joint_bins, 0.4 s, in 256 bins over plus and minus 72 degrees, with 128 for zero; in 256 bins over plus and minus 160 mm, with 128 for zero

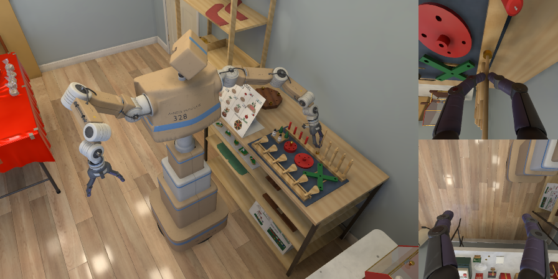R joints -5 133 0 104 -70 39 23, 288 -520 345, 0 0 -100, 0 100 0, 126, tips 0 -74 146, 0 74 147. L joints 75 73 -100 58 -34 7 6, 453 680 107, 51 13 -85, -25 97 0, 2, tips 0 7 146, 0 -12 146. Torso joints 563. Base. Camera 1149 -550 1417, -59 37 -72, 52 85 2

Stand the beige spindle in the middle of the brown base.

128 128 128 128 128 128 128 255 128 128 128 128 128 128 141 139 133 143 111 119 128 0 128 128 128 128 128 128 128 128 128 128
